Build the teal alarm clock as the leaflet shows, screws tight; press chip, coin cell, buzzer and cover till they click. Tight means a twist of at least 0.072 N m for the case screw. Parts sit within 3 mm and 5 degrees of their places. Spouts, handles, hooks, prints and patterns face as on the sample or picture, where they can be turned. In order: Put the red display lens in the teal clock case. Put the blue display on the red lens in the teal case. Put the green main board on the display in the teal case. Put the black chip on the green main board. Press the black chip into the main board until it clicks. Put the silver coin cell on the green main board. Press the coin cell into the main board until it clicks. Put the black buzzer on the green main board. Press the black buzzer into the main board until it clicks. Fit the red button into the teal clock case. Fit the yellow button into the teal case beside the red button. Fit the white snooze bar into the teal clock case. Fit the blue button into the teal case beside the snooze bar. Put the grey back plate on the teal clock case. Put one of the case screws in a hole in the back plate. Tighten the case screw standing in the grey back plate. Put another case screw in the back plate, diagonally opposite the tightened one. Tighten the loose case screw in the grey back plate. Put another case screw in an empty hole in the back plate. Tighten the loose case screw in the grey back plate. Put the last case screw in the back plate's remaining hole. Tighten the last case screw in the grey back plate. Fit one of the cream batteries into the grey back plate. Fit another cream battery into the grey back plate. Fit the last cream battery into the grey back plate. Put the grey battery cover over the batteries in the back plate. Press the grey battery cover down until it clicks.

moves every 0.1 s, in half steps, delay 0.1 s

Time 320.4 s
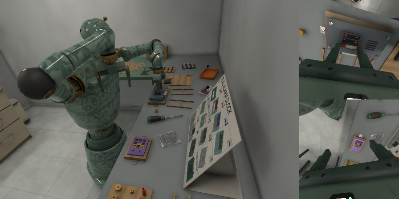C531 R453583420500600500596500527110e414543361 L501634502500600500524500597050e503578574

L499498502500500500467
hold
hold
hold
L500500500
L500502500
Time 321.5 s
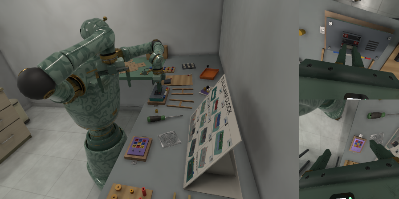C531 R453583420500600500596500527110e414543361 L501635502500600500524500597016e503579574

L499516502
L499516502
hold
hold
L500500504502508501500
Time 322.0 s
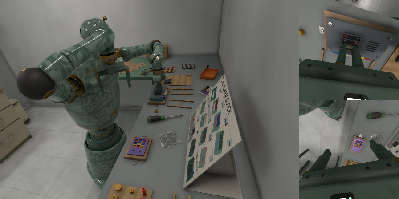C531 R452583420500600500596500527110e414543361 L501636502501600500523500597016e503580574

L502486511502520501500
L511472538500534500500
L519468567500546500539
L525478590502552501500
L530492601502554501500
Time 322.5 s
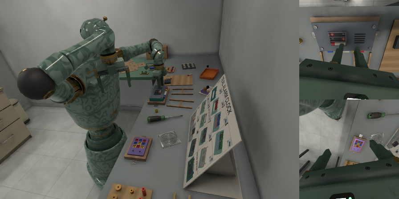C531 R452583420500600500596500527110e414543361 L504631512500600500551500586046e498579582

L533498604502554501500
L533498604503552499500
L532500606503552499500
L531500603503552499500
L531500603502552501500
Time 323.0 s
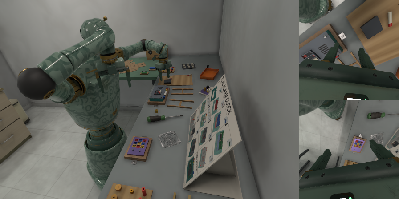C531 R453583420500600500596500527110e414543361 L512631540500600500586500551056e480581602

L533502604502554501500
L530508601502554501500
L529516595503554499500
L522530573501554498500
L513536546500552500500
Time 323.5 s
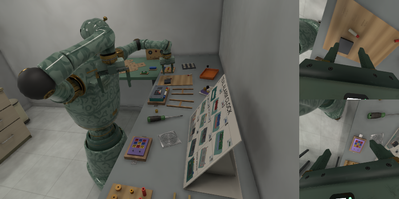C531 R453583420500600500596500527110e414543361 L521633567500600500600500502056e465581611

L506532523502554501500
L502524508501550498500
L499512502501530498500
L500502500500510500500
L501500498500502500500
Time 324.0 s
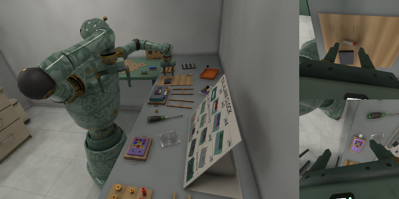C531 R453583420500600500596500527110e414543361 L522640572500600500593500464056e462581612

hold
L497502501
L498514503500498500500
L501526506500496500500
L502530504
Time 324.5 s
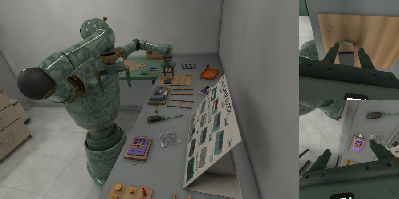C531 R453583420500600500596500527110e414543361 L522642572500600500593500464056e463581612

L499528502
L497522501
L498514499
L500506500
hold
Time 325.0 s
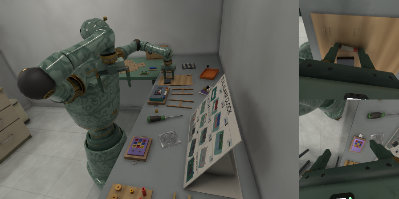C531 R453583420500600500596500527110e414543361 L523648572500600500594500465056e463582611

hold
L499496502
L499490502
hold
hold
hold
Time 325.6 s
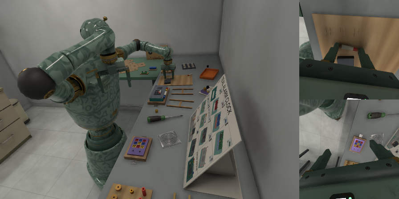C531 R453583420500600500596500527110e414543361 L522647572500600500594500465056e463581612

L500498500500500500483
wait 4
L500500500500500500494
hold
hold
L498504499
L498508499
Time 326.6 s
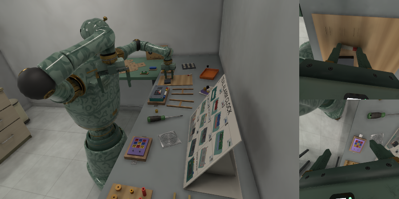C531 R453583420500600500596500527110e414543361 L523647572500600500594500465044e463581612

L497510501
hold
hold
L498504499
L498498499
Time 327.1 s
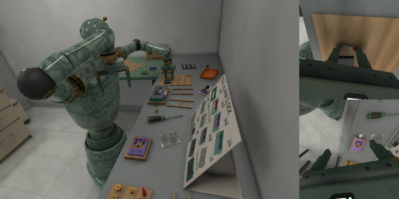C531 R452583420500600500596500527110e414543361 L523647572501600500594499465044e463581612

L498484499500496500500
L498466499500490500500
L497444491500474500500
L492430478500458500500
L483432453500450500500
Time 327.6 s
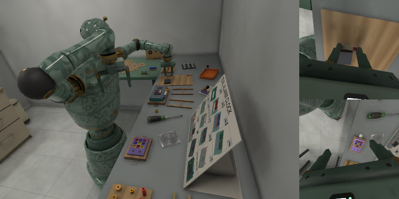C531 R453583420500600500596500527110e414543361 L522638571501600500598499479044e463581612

L474446426500450500500
L468468410500450500500
L465486403498450499500
L466496402497450501500e553500470
L462500400497450501500
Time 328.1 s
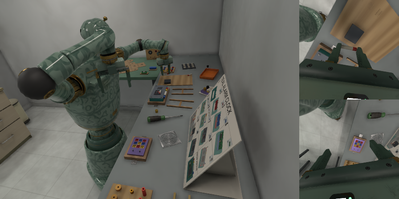C531 R453583420500600500596500527110e414543361 L515628552501600501598499522044e470581608

L461500401497450501500
L461500401497450501500
L464500401497450501500
L464500401498448499500
L464502405500448500500
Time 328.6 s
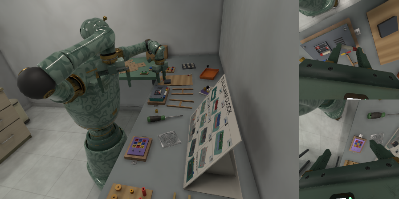C531 R453583420500600500596500527110e414542361 L504628522500600501573499568044e488581594

L464508408497450501500
L471516427497450501500
L480522449497450501500
L490522472497458501500
L495520490497468501500
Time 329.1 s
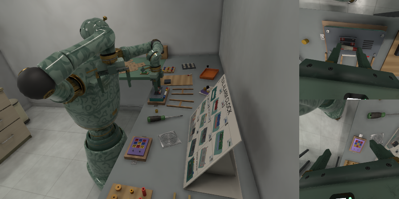C531 R453583420500600500596500527110e414542361 L497632503500600501534499594044e502579575

L498512499498482499500
hold
L500498500500500500500
hold
hold
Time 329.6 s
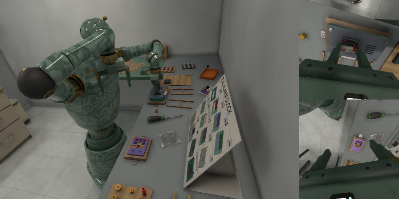C531 R453583420500600500596500527110e414542361 L497634502500600500524500597044e502580574

L499502502
L499504502
L499506502
hold
L499504502
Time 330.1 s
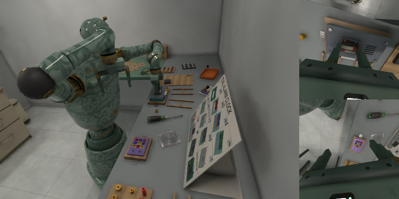C531 R453583420500600500596500527110e414542361 L497635503500600500524500597044e502580574

L500506500
L498506499
L498504499
hold
hold
L499500502499502502510
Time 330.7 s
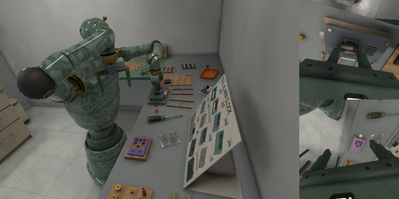C531 R453583420500600500596500527110e414542361 L497636503500600500524500597044e502581574

L497498501499502502506
hold
L500496500
L500490500
L500484500
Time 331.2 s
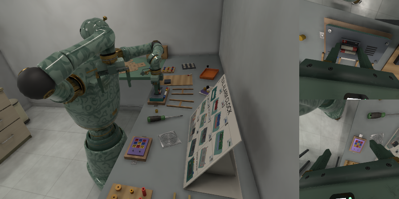C531 R453583420500600500596500527110e414542361 L497636503499600500525500597050e502581575

hold
L500496500501498498500
hold
L500498500500500500467
hold
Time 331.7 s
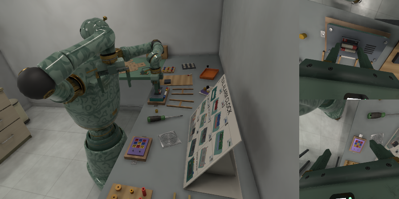C531 R453583420500600500596500527110e414542361 L497634503500600500524500597047e502579574

L499500502
hold
hold
L498502499
L498506499
L499508502
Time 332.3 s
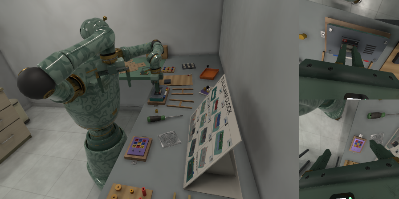C531 R453583420500600500596500527110e414542361 L497635502500600500524500597017e502580574

L499510502
L499512502
L499514502
L499514502
L499516502
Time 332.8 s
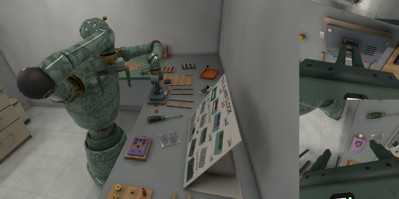C531 R452583420500600500596500527110e414542361 L497636503500600500524500597017e502581575

hold
hold
L501500503502504501500
L505486508502506501500
L521474526500512500500
L541470548500516500500
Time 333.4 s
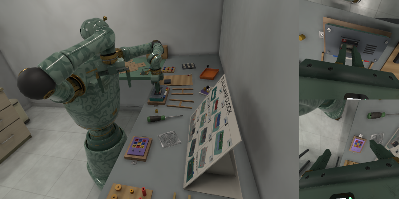C531 R453583420500600500596500527110e414542361 L498635503500600500526500596017e502580575

L557478563500518500500
L567490574500518500539
L569498578503518499500
L569500578503520499500
L568500575503520499500
